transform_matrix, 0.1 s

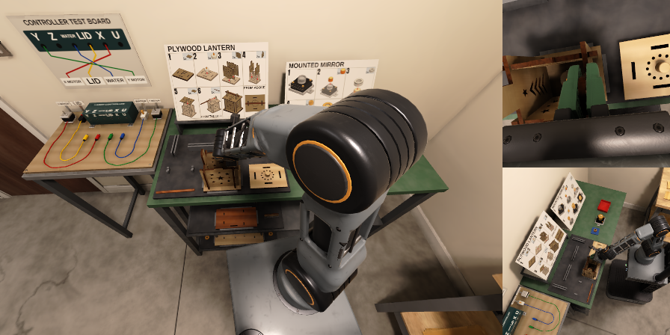R 463 127 161, 56 -8 -83, -14 -99 0, 6. Camera 13 152 679, 59 -12 -80, -20 -98 0
matrix: 0.819 -0.138 0.557 0.463 -0.114 -0.990 -0.078 0.127 0.563 0.000 -0.827 0.161; gripper: 0.006

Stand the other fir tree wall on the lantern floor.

matrix: 0.818 -0.139 0.558 0.463 -0.115 -0.990 -0.078 0.127 0.563 0.000 -0.826 0.160; gripper: 0.026
